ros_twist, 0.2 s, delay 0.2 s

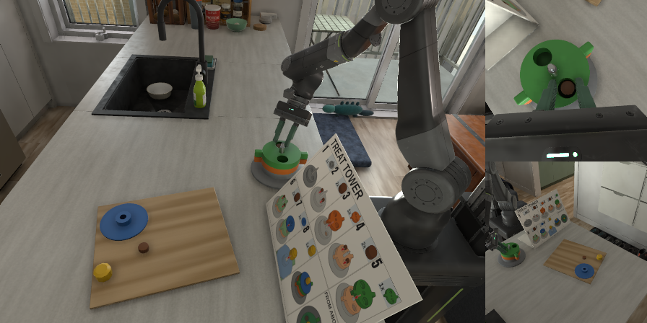R 401 -278 99, 32 47 -82, 83 -56 0, 31. Base. Camera 559 536 697, -3 -76 -65, -100 0 5

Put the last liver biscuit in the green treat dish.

twist: {linear: {x: 0.099, y: 0.097, z: 0.109}, angular: {x: -0.04, y: 0.03, z: -0.09}}
gripper: {position: 0.031}
cmd_vel: {linear: {x: 0.000, y: 0.000}, angular: {z: 0.00}}
